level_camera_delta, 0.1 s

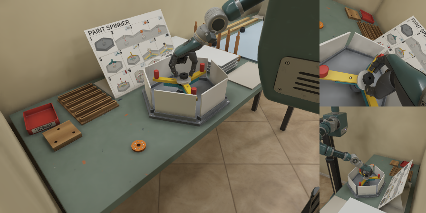R 74 423 778, -1 100 -1, -99 -1 12, 41, tips 15 19 124, 24 75 125, 6 75 125, -10 41 66, -22 39 59. Base. Camera 529, -3 60 80, 100 5 0

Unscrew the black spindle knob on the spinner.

R500501499499526499501t500500500i500500500m500500500r500500500l501500499 B500500500
